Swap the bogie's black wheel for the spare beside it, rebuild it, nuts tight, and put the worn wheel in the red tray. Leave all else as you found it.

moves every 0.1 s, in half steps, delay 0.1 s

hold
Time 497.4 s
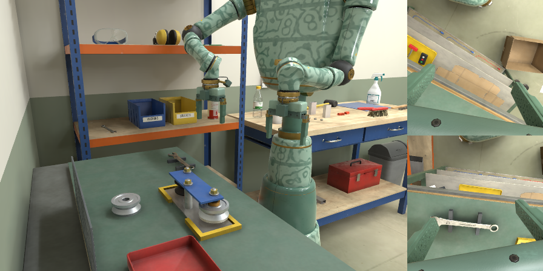C515 R507566543499600500573500432110e487481607 L567569487500600499573500432110e624518532

Le506500492
Le515500477
Le522500469
hold
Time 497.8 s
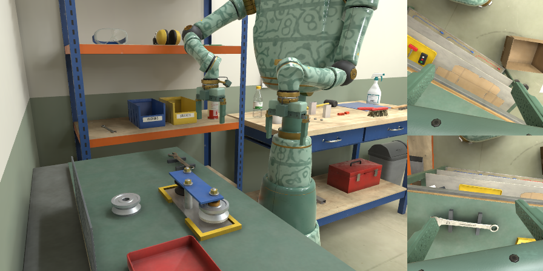C515 R507566543499600500573500432110e487481607 L567569487500600499573500432110e627518528

hold
L501498502
hold
hold
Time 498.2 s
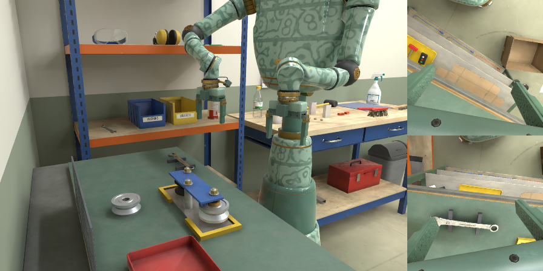C515 R507566543499600500573500432110e487481607 L567569487500600499573500432110e627518527

hold
B501501499
B504505496
L500500500 B508510492
B512514489
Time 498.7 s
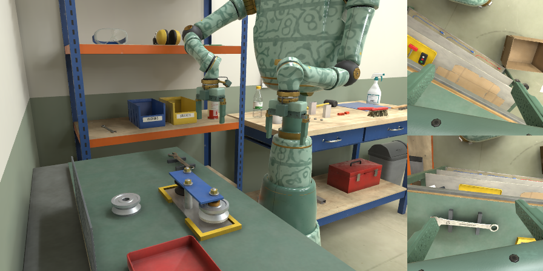C515 R507566542499600499573500431110e488481606 L566569486500600499572500431110e627518525

B516518486
B519523482
B523527479
B525529477
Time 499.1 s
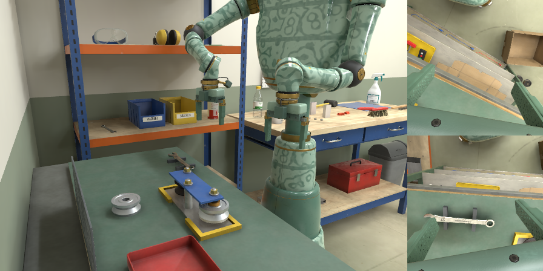C515 R506566535499600499569500428110e490481600 L562569475500600499569500428110e625518512

B528531475
B529534473
B531536471
B532537471
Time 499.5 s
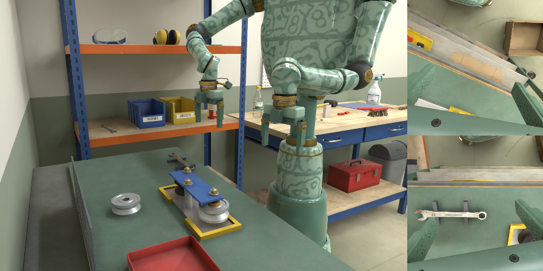C515 R505566524499600500563500423110e493481590 L556569460500600499563500422110e621518492

B533537471
B532537471
B531536471
B530534472
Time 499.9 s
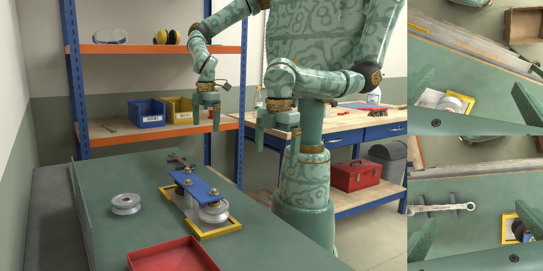C515 R502566512499600500557500418110e496481579 L547569444500600500556500417110e615518470

B529533474
B527531476
B524528478
B520524481
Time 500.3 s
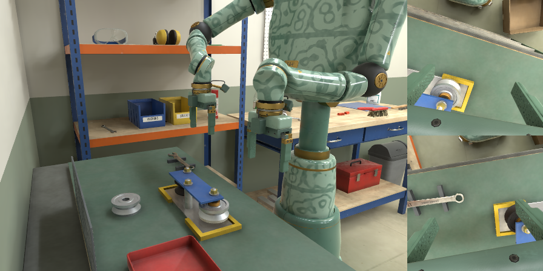C515 R498566502499600500551500414110e497481569 L539569431500600500550500414110e608518452

B517520484
B514516487
B510511491
B506507495
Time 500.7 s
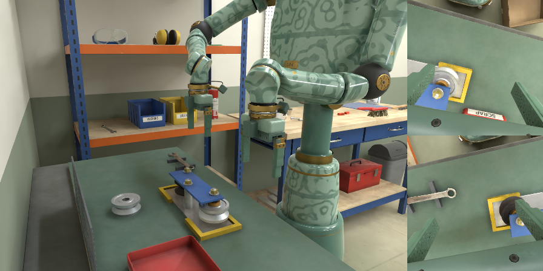C515 R496566497499600500547500412110e498481564 L534569424500600500547500412110e604518443

hold
R503498503
hold
hold
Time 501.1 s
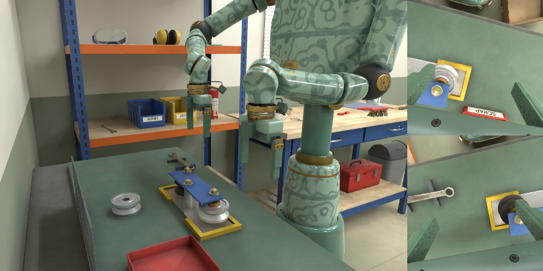C515 R496566497499600500547500412110e498481564 L534569424500600500547500412110e604518442

hold
hold
R500498500 L500498500
Re497504503 Le498512504
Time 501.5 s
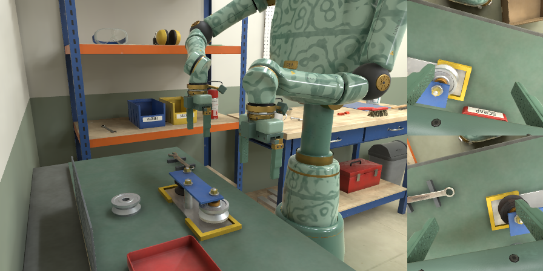C515 R496566496499600500547500412110e498481564 L533569424500600500547500412110e604518442

R501498502e494510505 Le495522509
Re491516508 Le494532515
Re491516508 Le493534516
Re489518506 Le490534516
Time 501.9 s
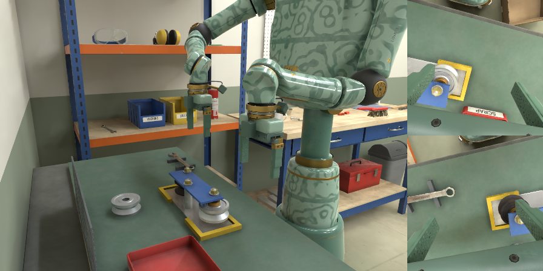C515 R496566497499600500547500412110e496484565 L533569424499600500547500412110e603523445

Re491516505 Le490532516
Re493514504 Le490526513
R503500500 L500500500
hold
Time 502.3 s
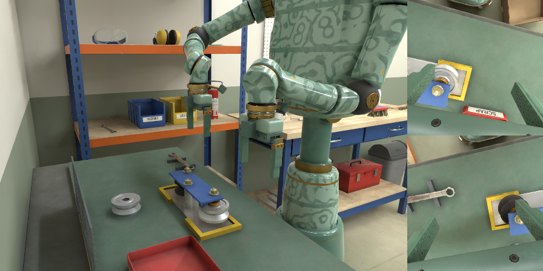C515 R496565497499600500547500412110e495487566 L533569424500600500547500412110e601529447

hold
hold
hold
R498472491500530500493 L491470502500534500493
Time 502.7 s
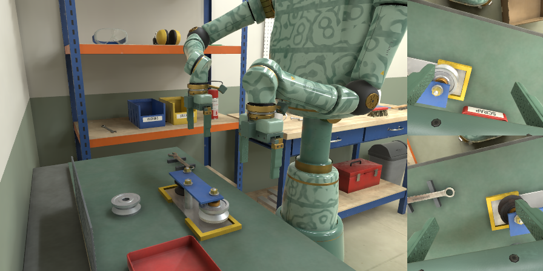C515 R496565497499600500547500412110e495486566 L533569424500600500547500412110e601528447

R496448483500556500500 L484444503500560500500
R496456485500546500500 L487454503500548500500e483498473
L496482501500520500500e506500438
Le517498416
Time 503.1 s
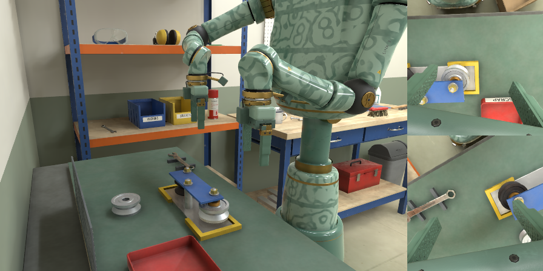C515 R495558494499600500521500402103e494485565 L531562425500600499518499402103e599528441

L502500499e516488409
Le514480403
R500500500 Le508470403
Le504462404
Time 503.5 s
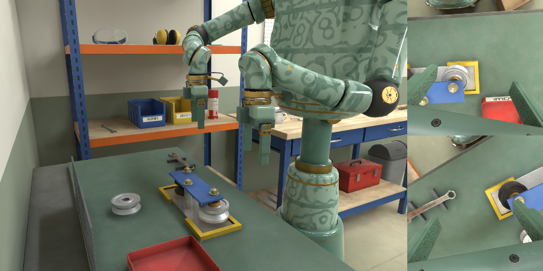C515 R495558494499600500521500402103e494485565 L531561425499600499518499402103e601524422

Le498456409
Le493450415
R499480493500520500492 L496480501502520499492e484450430
R496446483500558500500 L486446501502558499500
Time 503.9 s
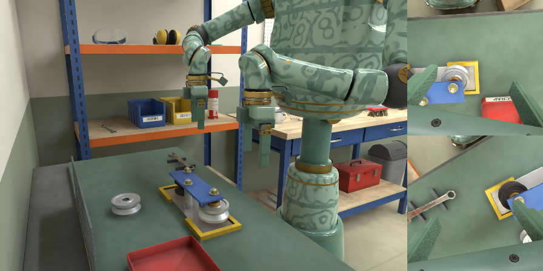C515 R495557494499600500516500401095e494485565 L531560425500600499513499401097e600515406

R493420475500586500492 L475420505503588500490
R493414472500594500500e493488482 L474410506501600502500
R494414471500596500491 L474408506500600500491
R494414471502596499500e487472475 L474408506500600500500
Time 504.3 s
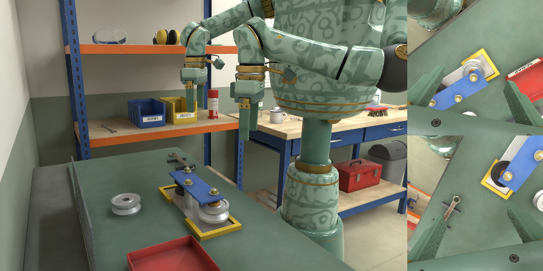C515 R494540488499600500453499411078e492482561 L526543426499600500449499414078e591505399

R493412472502596499492e484464471 L474410506500600500492e448430468
R493412472500596500500e486462470 L474410503500600500500e449420467
R494412471500596500491e487458469 L474410503499600498491e453414471
R494414471500594500500e489452468 L474410506502600499500e455418483
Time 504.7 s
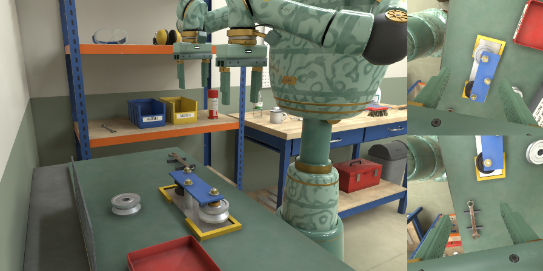C515 R492522482499600500408499462061e489474555 L520524426499600499405499470061e581490393

R493414472502594499492e491450466 L475410507502600499492e459416485
R493414472502596499500e491446466 L477410506500600500500e463414489
R493414472500596500491e495448465 L475408505500600500492e467414494
R494412471500596500500e496444467 L474408506500600500500e469412500
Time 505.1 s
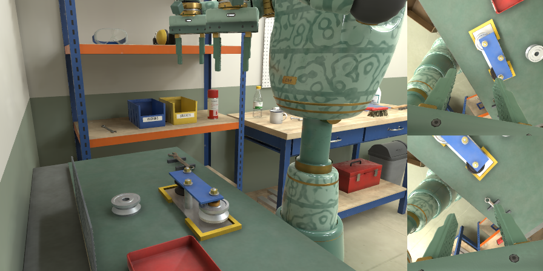C515 R490504476500600500404500529044e488463548 L515505428500600500409500541045e573472391

R496412473502596499492e499436467 L474410506500602500491e473414504
R496412473502596499500e501434466 L474410506500602500500e478416508
R494416474500592500493e505442465 L477412506501596502493e477418513
R494424474500584500500e509442470 L478420505502590499500e484424515
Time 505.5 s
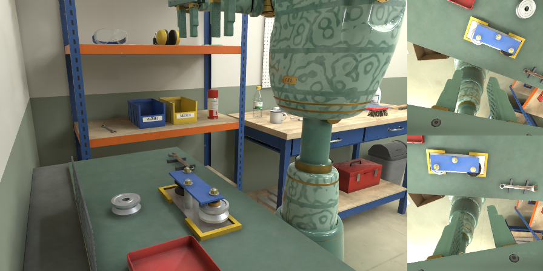C515 R489486470500600500444500583029e488450541 L509487429500600500458500591029e568454393

R495444481500562500500e508454481 L484440503500568500500e492440512
R499474493500530500500 L494470502500534500500
R502492499500508500500
L500500500
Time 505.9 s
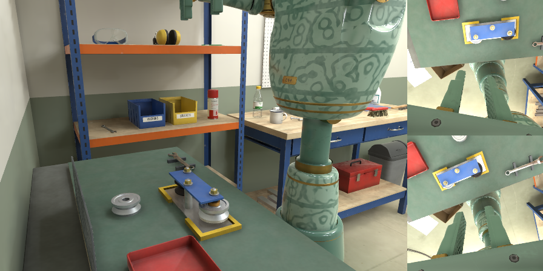C515 R488479468500600500470500595029e489444538 L508479429500600500487500599029e566446394

R500500500 L500500500
R500502500 L500502500
R501506502 L501506502
R501512502e500506503 L501512502e503508497
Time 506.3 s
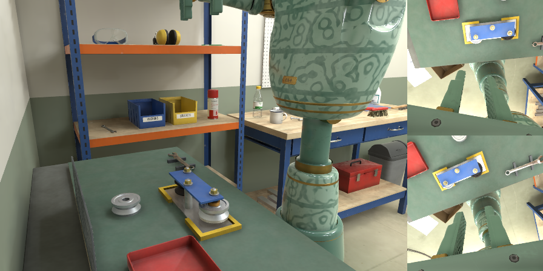C515 R488480468500600500470500595029e489445538 L507479429500600500487500599029e566447394

R501520502e500510503 L501518502e503512497
R500526500e501516502 L502526499e503518497
R500530500e501522502 L500532500e503526497
R500538500e498532501 L500538500e503534497
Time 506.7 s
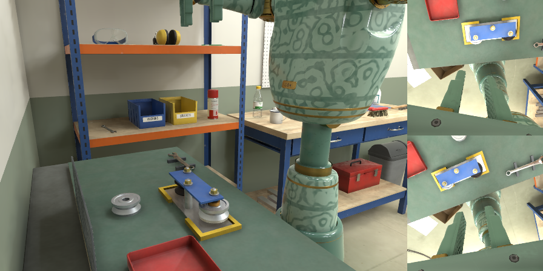C515 R488485468500600500470500595029e489448539 L507485429500600500487500599029e566451394

R501544502e498534501 L500542500e502536496
R501550502e497538503 L501550502e502542496
R501550502e498540501 L503550500e502544496
R500546500e497540500 L500546500e500542497
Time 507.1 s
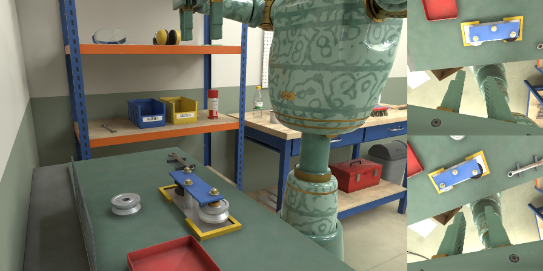C515 R488495468500600500470500595029e489456539 L507495429500600500487500599029e567459393

R502540499e498536501 L500540500e500538497
R503540500e497538500 L501542502e500540497
R501538502e497536500 L503538500e500538497
R501540502e497538500 L500540500e499538496
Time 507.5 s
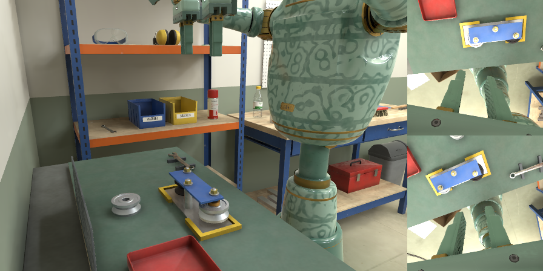C515 R488504468500600500470500595029e488464540 L507504429500600500487500599029e566467393

R500540500e497536500 L500538500e499536496
R500536500e497532500 L500534500e499534496
R500530500e497528500 L501530502e500530497
R503528500e497528500 L501530502e500530497
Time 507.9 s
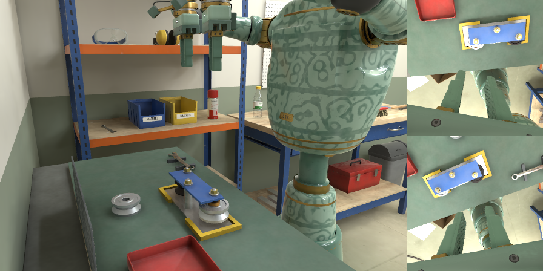C515 R488512468500600500470500595029e488471540 L507511429500600500487500599029e566474392

R503530500e497530500 L501532502e499530496
R501532502e497532500 L500532500e499530496
R500540500e496538498 L500538500e499538496
R500546500502500499500e496542498 L500544500e498544494
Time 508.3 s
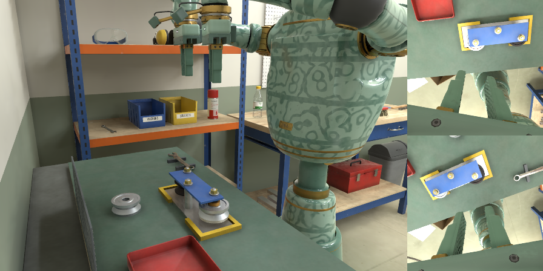C515 R488519468500600500470500595029e487478540 L507519429500600500487500599029e566481391

R500548500e494546499 L500548500e498546494
R500548500e493546501 L502550499e496546493
R501546502e493546501 L503546500e496546493
R501546502e493546501 L501544502e496544493
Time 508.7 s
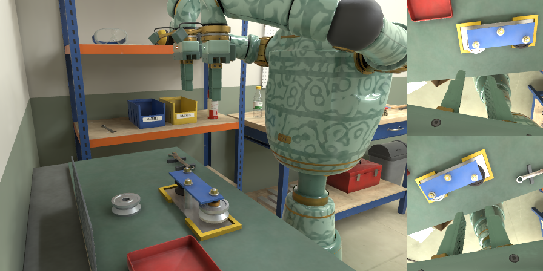C515 R488529468500600500470500595029e486487540 L507529429500600500487500599029e565491390

R501546502e493546501 L500546500e495544494
R500548500e492546499 L500548500e496546493
R500538500e493538501 L500538500e495538494
R502538499e492538499 L501538502e495538494
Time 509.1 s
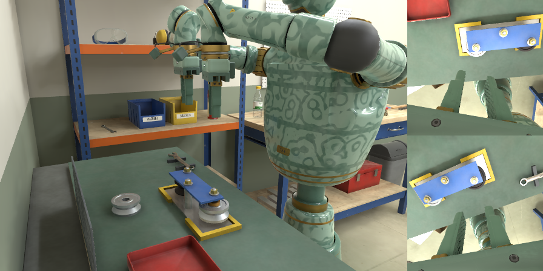C515 R488539468501600500470500595029e484496540 L507538429500600500487500599029e564500389

R501544502e492544499 L501544502e495544491
R501548502e490548500 L500548500e495546491
R500542500e490542500 L500544500502500499500e495540491
R502542499e490540498 L501542502e495540491
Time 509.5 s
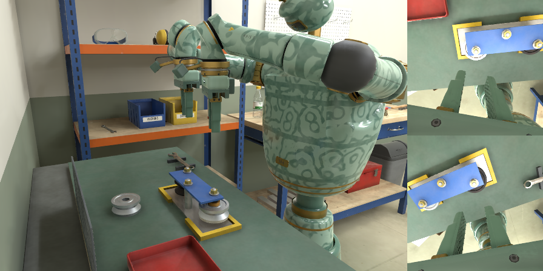C515 R488548468501600500470500595029e482505540 L507548429500600500487500599029e563508387

R503546500e489546499 L503546500e492544491
R501546502e489546499 L502546499e492544491
R500546500e487546500 L500546500e492544491
R500546500e489546499 L501544502e492544491
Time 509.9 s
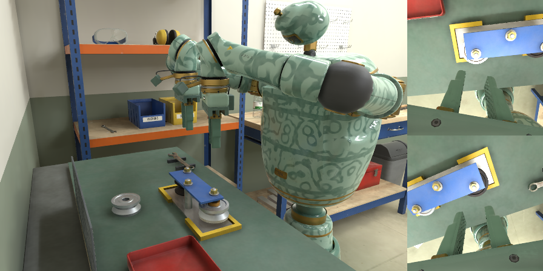C515 R488558468501600500470500595029e479515539 L507557429501600501487500599029e562518385

R501540502e489540499 L501540502e494538492
R501532502e490532500 L501532502e494532492
R501538502e489538499 L501538502e492538491
R500542500e487542497 L500542500e492540491
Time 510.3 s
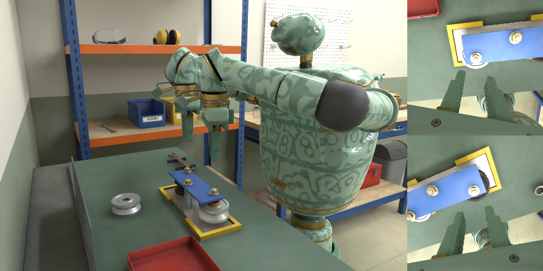C515 R488566468500600500470500595029e477523539 L507565429501600500487500599029e560525383

R500538500e487538497 L500538500e492536491
R503538500e487538497 L503538500e492536491
R504538502e487540497 L503538500e492536491
R501534502e487536497 L501534502e492532491
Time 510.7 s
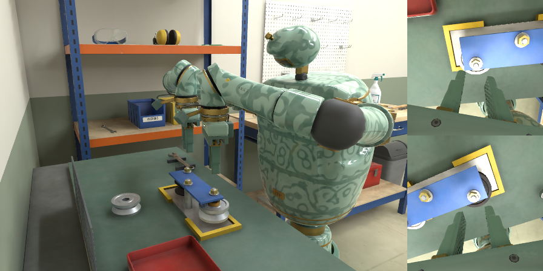C515 R488574468501600500470500595029e475531539 L507574429501600500487500599029e559533381

R501528502e487532497 L501528502e492528491
R501522502e490526498 L503522500e494522492
R503514500 L502514499498500501500
Re498504501 L504506502e499504498
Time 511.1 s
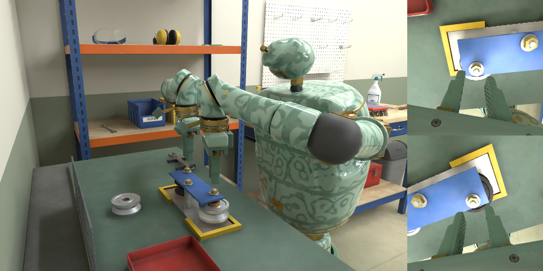C515 R488579468501600500470500595029e473536538 L507579429500600500487500599029e558538380

R504502502
L501502502
hold
hold
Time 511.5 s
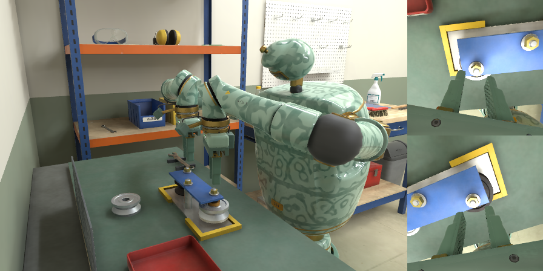C515 R488579468501600500470500595029e473536538 L507579429500600500487500599029e558538380

hold
R499504498501534502500 L500504500500540500500
R496508498501568502500 L498506501500582500500
R496510498501584502500 L498508501502602499500
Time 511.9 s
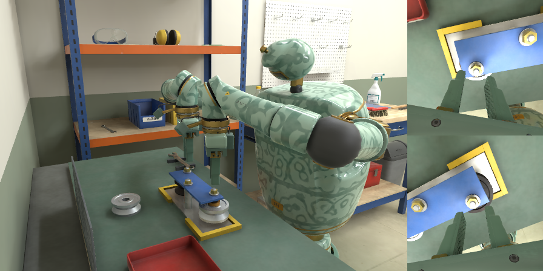C515 R488580468500600500492500600029e472537538 L507579429500600500515500599029e557541380

R496508498501584502500 L500506503502596499500
R497508497501584502500 L500504503500562500500
R497508497500578500500 L500502500
R499504498500550500500
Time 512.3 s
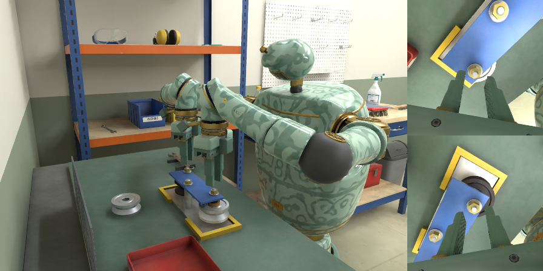C515 R487581467499600500549500587029e472541537 L507580429500600500557500582029e555547380

R500502500502520499500
hold
R501500502500500500500
L501500502
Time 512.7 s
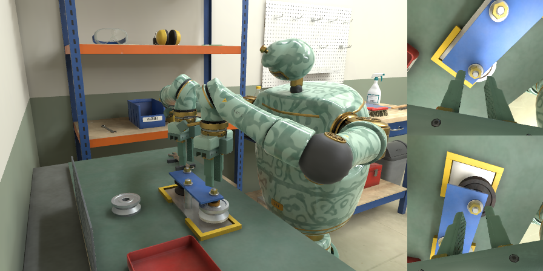C515 R487582467500600501557500582029e472542536 L507580429500600500557500582029e555547380

hold
hold
hold
R502512499500498500500 L501512502500498500500
R502526499500496500500 L503526500500496500500
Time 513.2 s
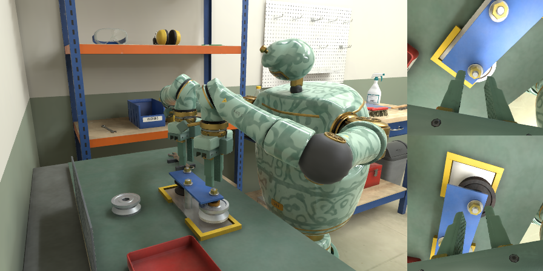C515 R487582467500600500557500582029e472542537 L507581429500600500557500582029e555547380

R503532500500496500500 L503532500
R503528500 L500526500501498502500
R503516500 L501514502
hold
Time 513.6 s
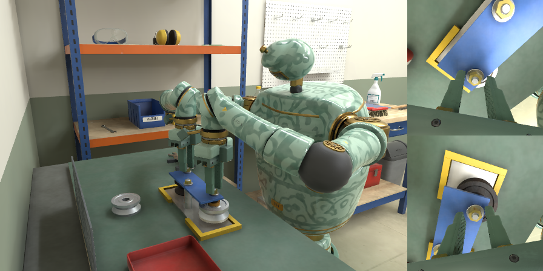C515 R487588467500600501555500583029e471546537 L507587429500600500555500584029e555552380

hold
R501498502500500500471 L500500500500500500471
hold
hold
